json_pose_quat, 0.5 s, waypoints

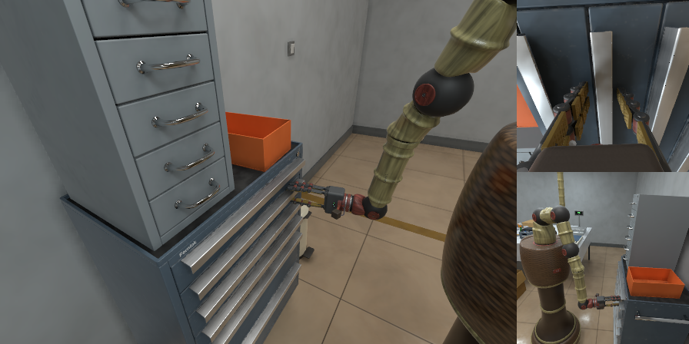R 594 311 66, 54 84 1, 0 1 -100, 46. Camera -155 561 606, 86 -14 -49, -19 -98 -6
{"arm": {"position": [0.594, 0.311, 0.066], "rotation": [0.681, -0.675, 0.200, -0.201], "gripper": 0.046}}

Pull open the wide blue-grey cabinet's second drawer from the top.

{"arm": {"gripper": 0.006}}
